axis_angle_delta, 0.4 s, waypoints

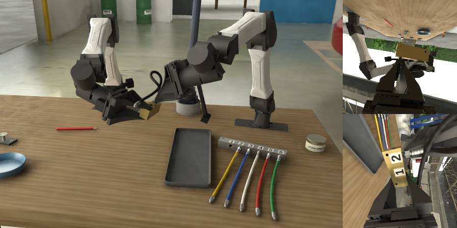R 471 -21 1034, 16 94 -30, -2 31 95, 30. L 421 2 1058, -8 -94 -33, 99 -11 5, 11. Camera 1331 275 1420, -89 -23 -40, -26 97 1

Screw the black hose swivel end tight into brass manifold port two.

right position: 0.0 0.0 -0.1; rotation: -0.16 -0.93 0.33 0.7; gripper: 1.9
left position: 0.3 0.3 -0.3; rotation: -0.01 0.32 0.95 11.6; gripper: 2.5
